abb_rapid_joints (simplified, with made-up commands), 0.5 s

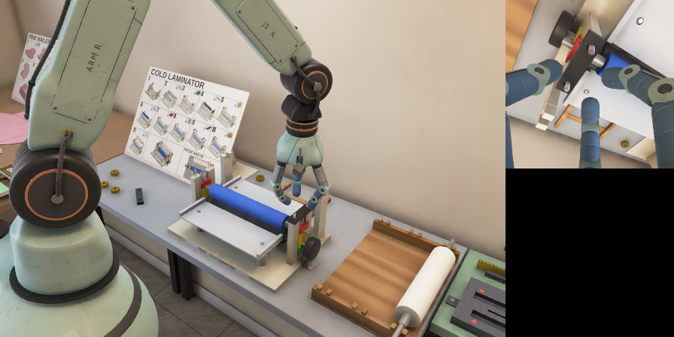R joints 27 15 118 7 41 -124, 362 -182 168, 0 2 -100, -4 100 2, 35, tips 0 -35 146, 18 10 146, -18 11 147. Torso joints 279. Base. Camera -254 -571 644, 67 55 -49, 63 -77 0
MoveAbsJ [26.8,15.0,117.5,7.1,41.1,-124.2], v10, fine, tool0;
g_MoveTo 35.2;
Set_thumb [0.0,-35.5,146.4];
Set_index [17.6,10.4,146.3];
Set_middle [-17.7,10.9,146.7];
Set_torso [278.8];
Set_base [0.0,0.0,0.0];

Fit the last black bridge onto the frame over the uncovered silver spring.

MoveAbsJ [13.8,4.2,124.2,4.1,44.2,-119.7], v300, fine, tool0;
Set_thumb [0.0,-35.2,146.1];
Set_index [17.8,10.3,146.3];
Set_middle [-18.1,11.4,146.7];
